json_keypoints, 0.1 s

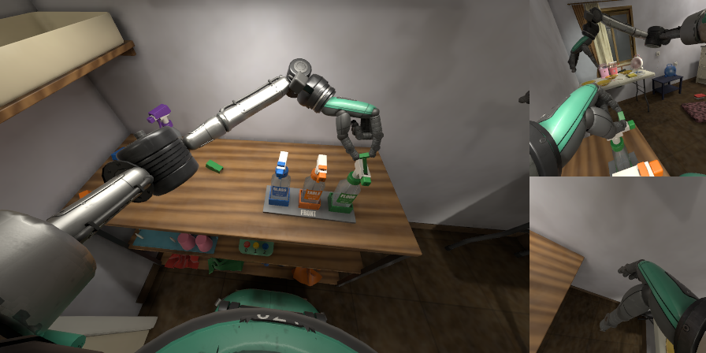R 489 -498 351, 0 0 -100, 99 -17 0, 96, tips 15 -12 123, 21 106 124, 4 106 125, -13 107 122, -28 104 102. L 429 -173 273, -55 -35 -76, 4 90 -44, 6, tips 15 -32 124, 16 -62 126, 7 -44 66, -10 -42 58, -21 -41 53. Base. Camera 127 8 545, 62 8 -78, 11 -99 -1
{"right": {"points": [489.7, -498.4, 471.0, 432.3, -488.3, 351.2, 546.6, -508.3, 350.9], "thumb": [15.0, -12.0, 123.1], "index": [21.1, 105.6, 124.2], "middle": [4.0, 106.3, 125.3], "ring": [-12.5, 106.7, 121.6], "little": [-28.1, 104.4, 102.2]}, "left": {"points": [494.5, -131.5, 364.8, 429.4, -161.3, 267.6, 428.3, -184.9, 279.1], "thumb": [14.8, -31.7, 124.3], "index": [15.9, -61.9, 125.5], "middle": [6.9, -44.0, 65.5], "ring": [-9.7, -42.0, 58.3], "little": [-21.2, -40.5, 52.9]}, "base": [0.0, 0.0, 0.000]}

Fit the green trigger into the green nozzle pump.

{"right": {"points": [489.8, -498.1, 471.1, 432.4, -488.0, 351.2, 546.6, -508.0, 351.0], "thumb": [14.9, -12.0, 123.1]}, "left": {"points": [494.8, -139.1, 367.0, 429.3, -165.3, 269.4, 428.5, -183.8, 276.9], "thumb": [15.3, -37.7, 122.6], "index": [16.6, -55.6, 123.6], "middle": [6.9, -44.1, 65.7], "ring": [-9.8, -42.0, 58.2], "little": [-20.9, -40.5, 53.1]}, "base": [0.0, -0.2, 0.000]}
